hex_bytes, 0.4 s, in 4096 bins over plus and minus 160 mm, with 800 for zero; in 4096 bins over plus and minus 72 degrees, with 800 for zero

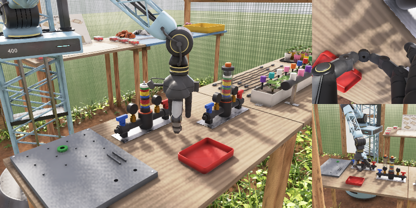R 66 408 828, -1 100 0, 17 0 99, 22, tips 0 -24 176, 30 95 176, 0 21 177, -30 94 176. Camera 459, -1 37 93, 100 2 0

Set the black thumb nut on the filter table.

7F08019F67FA805869F48800800800800800800800800800800800800
